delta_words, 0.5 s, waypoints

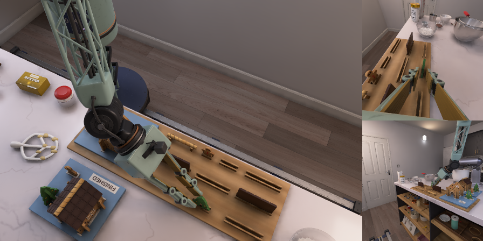R 24 835 290, 62 71 -34, -48 0 -88, 26. Base. Camera 892, 0 84 55, 100 0 0

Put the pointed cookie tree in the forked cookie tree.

R right 0 cw 1 close 18
